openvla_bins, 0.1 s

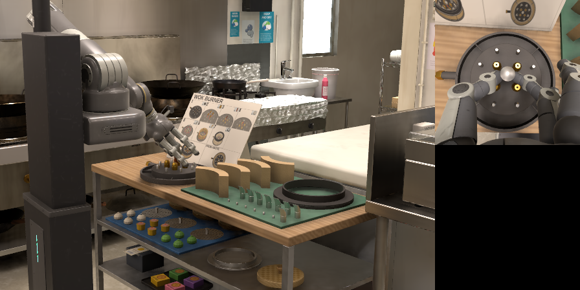R -163 28 2417, 45 71 54, 65 16 -75, 15, tips 0 -21 176, 30 97 175, 0 17 178, -30 97 175. Camera 632, 1 -98 -21

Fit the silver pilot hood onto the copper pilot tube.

128 130 129 128 128 128 0 128 128 128 128 128 128 128 128 128 128 128 128
